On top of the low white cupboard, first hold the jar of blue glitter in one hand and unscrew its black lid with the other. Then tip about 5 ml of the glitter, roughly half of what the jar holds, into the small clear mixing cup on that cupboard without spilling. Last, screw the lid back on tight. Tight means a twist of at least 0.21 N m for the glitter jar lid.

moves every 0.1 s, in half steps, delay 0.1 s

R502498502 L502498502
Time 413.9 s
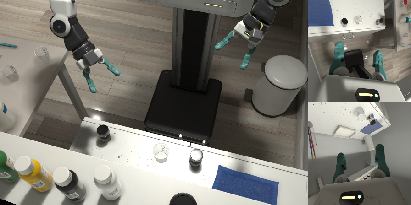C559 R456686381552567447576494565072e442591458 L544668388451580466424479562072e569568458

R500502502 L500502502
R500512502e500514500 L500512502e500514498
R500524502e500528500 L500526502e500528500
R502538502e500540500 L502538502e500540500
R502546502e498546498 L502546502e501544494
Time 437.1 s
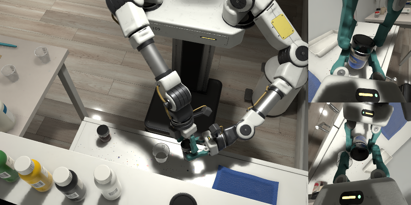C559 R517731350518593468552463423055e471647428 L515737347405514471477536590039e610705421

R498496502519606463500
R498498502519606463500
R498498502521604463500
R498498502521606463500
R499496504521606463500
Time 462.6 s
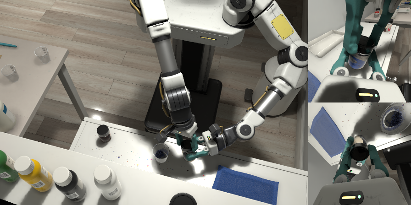C559 R517731350518593468421533552041e488640430 L515737347405514471478536591039e610705421

hold
hold
hold
hold
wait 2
R499500504498492502500
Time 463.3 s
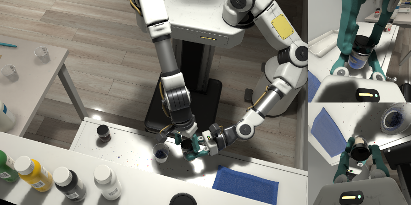C559 R517731349518593467421534552055e488640430 L515737347405514471477536590039e610705421

R499500504494462513500
R498498502487430526500
R498498502482412531500
R498498502482408531500
R496498503482408531500
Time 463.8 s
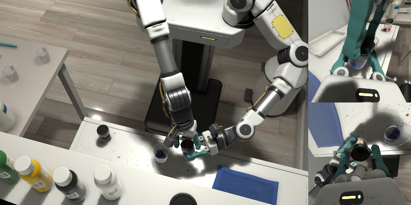C559 R517731350518593467403523512055e486641430 L515737347405514471477536590039e610705421

R498498502482410533500
R501498504482408533500
R500498502482408533500e473514496
R498498502482408531500
R496498503482410531500
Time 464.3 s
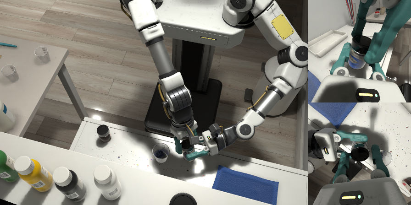C559 R517731350518593468425491435055e480643429 L515737347405514471477536590039e610706421

R498498502482410531500
R500498502482414531500
R498498502489444520500
hold
hold
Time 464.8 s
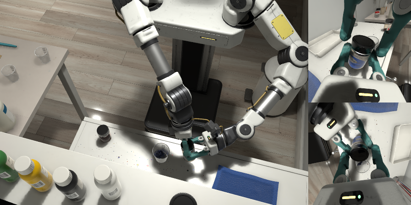C559 R517731350518593467492468405055e475646428 L515737347405514471477536590039e610706421

R500498502500500500460
R500498502500500500460
R498498502500500500460
R499498504
R499498504500500500460
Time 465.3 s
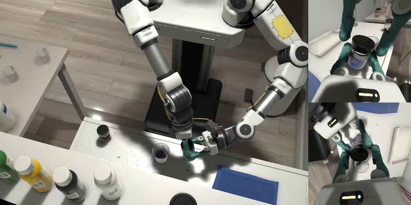C559 R517731349518593468493468405052e475646428 L515737347405514471477536590039e610706421

R498498502500500500490
R498498502499506496490
R498498502506536487490
R498498502513568476500
R500498502516584470500
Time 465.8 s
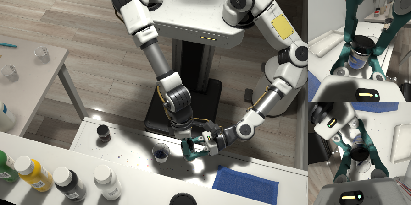C559 R517732350518593468483471406041e475645428 L515737347405514471478536591039e610705421

R500498500516588470500
R500498502518590469500
R500498502518594467490
R501500504518592467490
R501500504518592467490
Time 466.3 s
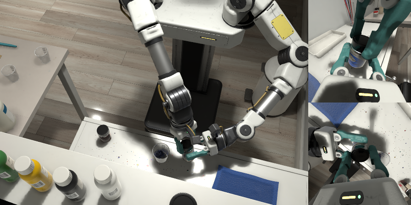C559 R517731349517593467418495443041e481643429 L515737347405514473480536591040e610705421

R499502506520592467500
R501504510518586469500
R501504510513556478500
R501502510507524491500
hold
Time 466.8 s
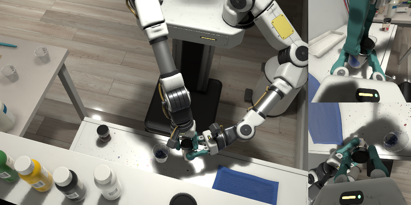C559 R516731348517592466403522510040e485641429 L515737348405514473480537591040e610705421

hold
R504504512
hold
hold
hold
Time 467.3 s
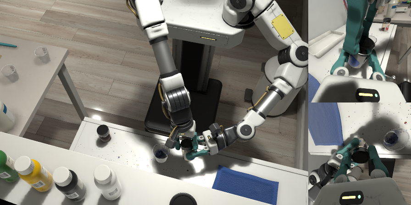C559 R516731348517593466403522512040e486641429 L515737348405514474480537591040e610705421

hold
hold
R504502512504502497520
hold
hold
hold
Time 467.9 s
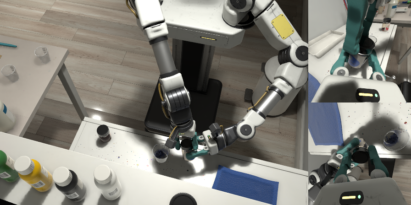C559 R516731348518593466403523512040e485641429 L515737348405514473480537591039e610705421

hold
hold
R497490505
R493474511
R489448520
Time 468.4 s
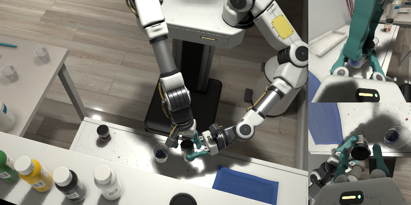C559 R516730350518593468404523513060e485640431 L515737347405514471477536590039e610706421

R484422530
R484424530 Le499492494
R490456517500500500500 Le502476486
Le501462476
Le501458476
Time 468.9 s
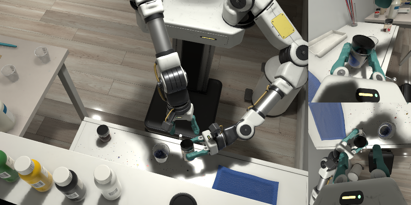C559 R514717355518593467404523513060e483630437 L515737347405514471477536590039e610703420

Le496458474
Le497456478
Le493456477
R497492506 Le489456475
R492460517 L502498502502496502500
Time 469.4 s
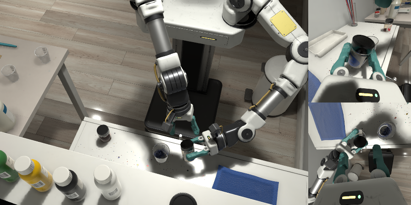C559 R514717355518593467404523513060e483630437 L515737347405514471478536590039e610692414

R485426526 L508500501505488503500
R486424528 L515500504509482509500
R489444524 L521500505512476511500
R494470513e489490512 L525502503514472512500
L525504503514470512500
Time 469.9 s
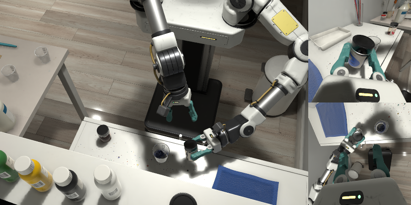C559 R511702360518593467404523513060e481622445 L518737347410511458463528588039e613694417

L525504503514470514500
L525504505514470514500
L525504505514470512500
L525508505514470512500
L525516505514470512500
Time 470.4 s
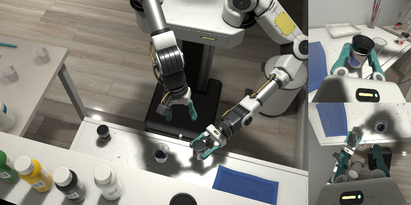C559 R511702360518593467404523513060e480622445 L525739348423508437438511577039e617711434

L523524503512472512500
L514534502507480509500
L508542503505490505500
L502536502502496502500
R498498502 L500526502
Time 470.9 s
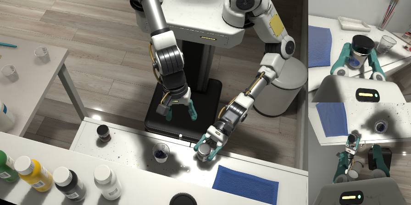C559 R511702360518593467404523513060e480622445 L530748348435507425425500566039e610726448

L498514502
hold
hold
hold
hold
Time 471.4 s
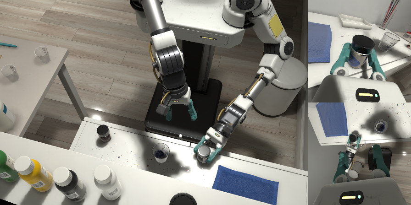C559 R511702360518593467404523513060e480622445 L530750348435508425424500565039e609726448

hold
L499500504500500498524
hold
hold
L500498502
hold
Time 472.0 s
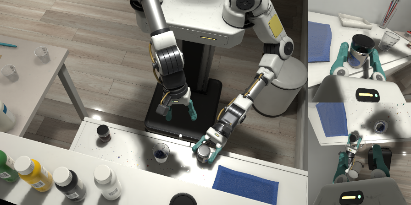C559 R511702360518593467404523513060e480622445 L530751348435508424424500565062e608726448

hold
L501496506
L513492518
L527484533
L541470549
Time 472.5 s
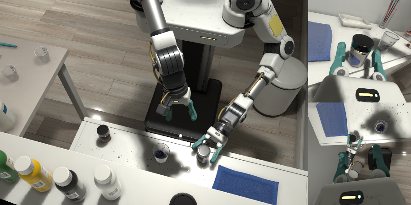C559 R511702360518593468404523513060e480622445 L531750350435508424424500565063e610726450

L546454558
L544432554
L534424544
L523436531
L513454520
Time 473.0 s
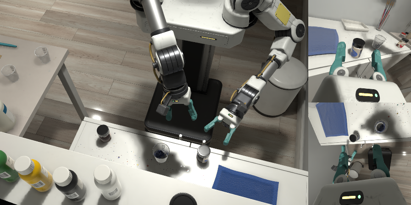C559 R511702360518593468404523513060e480622445 L542735363435508424424500565063e622716465

L505474509
L501490504
hold
hold
hold
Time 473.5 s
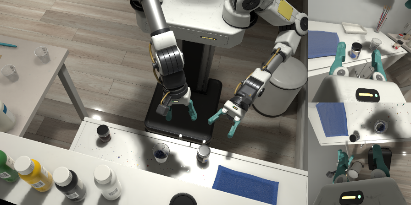C559 R511702360518593468404523513060e480622445 L544731364435508424424500565063e623715466

hold
hold
hold
hold
hold
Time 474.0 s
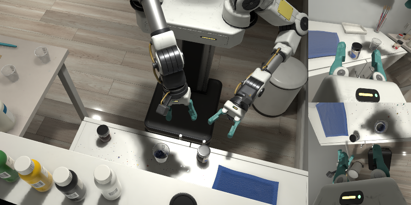C559 R511702360518593467404523513060e480622445 L544731364435508425424500565063e623715466

done
